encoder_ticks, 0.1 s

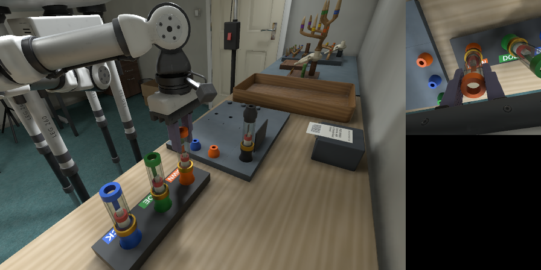R joints 63 103 -78 107 -74 98 -136, 698 -64 146, 0 0 -100, 3 -100 0, 30. Torso joints 542. Camera 947 -325 387, -50 68 -54, 82 57 -4
2770,3219,1166,3265,1206,3159,502,30,542

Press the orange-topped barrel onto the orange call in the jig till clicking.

2769,3216,1161,3266,1202,3156,502,17,542
